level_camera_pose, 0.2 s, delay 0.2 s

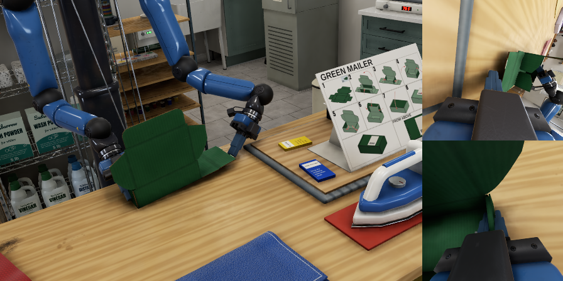R -308 684 1080, 41 73 -55, -85 8 -52, 13. L -3 692 1297, -53 66 -53, -57 -74 -35, 0. Base. Camera 1624, -5 44 90, 99 11 0
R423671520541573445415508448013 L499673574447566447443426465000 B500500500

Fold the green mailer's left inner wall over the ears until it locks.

R423671520542573446415510448007 L493673572447566447443426464000
